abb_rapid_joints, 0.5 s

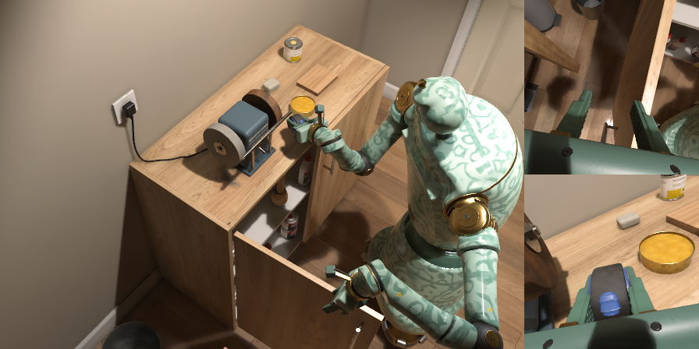R joints 41 -2 -20 128 -16 -142 92, 521 -320 419, 38 -85 -36, -92 -39 -3, 32. L joints 73 76 -41 121 114 -98 30, 534 339 392, 34 -19 -92, -64 -76 -8, 50. Torso joints 125. Camera 833 913 1715, -10 -61 -78, -99 14 2
T_ROB_R: MoveAbsJ [41.3,-1.7,-20.1,127.6,-15.9,-142.1,92.5], vmax, fine, tool0;
T_ROB_R: g_MoveTo 31.8;
T_ROB_L: MoveAbsJ [73.1,76.4,-41.1,121.2,114.4,-98.4,29.9], vmax, fine, tool0;
T_ROB_L: g_MoveTo 49.8;
Set_torso [124.5];

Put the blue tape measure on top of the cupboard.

T_ROB_R: MoveAbsJ [38.5,0.8,-18.9,125.0,-14.0,-140.5,95.9], vmax, fine, tool0;
T_ROB_R: g_MoveTo 0.4;
T_ROB_L: MoveAbsJ [73.2,76.4,-41.1,121.2,114.5,-98.5,30.0], vmax, fine, tool0;
